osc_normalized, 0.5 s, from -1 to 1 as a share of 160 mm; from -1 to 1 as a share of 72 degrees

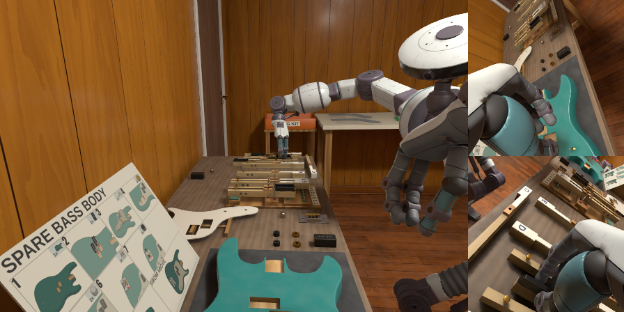R 630 -607 39, 1 0 -100, -7 100 0, 10, tips 22 43 153, 33 73 155, 9 73 155. L 382 499 264, 24 24 -94, -40 91 13, 20, tips 21 -38 153, 34 -78 154, 9 -78 155. Base. Camera 551 972 490, 19 -94 -28, -98 -19 -4

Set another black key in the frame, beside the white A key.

[0.000, 0.000, 0.000, 0.000, 0.000, 0.000, 1.00, 0.004, 0.065, -0.018, -0.001, -0.037, -0.006, 0.001, -0.038, -0.013, 0.000, 0.000, 0.000, 0.000, 0.000, 0.000, 0.66, 0.000, 0.000, 0.000, 0.000, 0.000, 0.000, 0.000, 0.000, 0.000, 0.000, 0.000, 0.000]
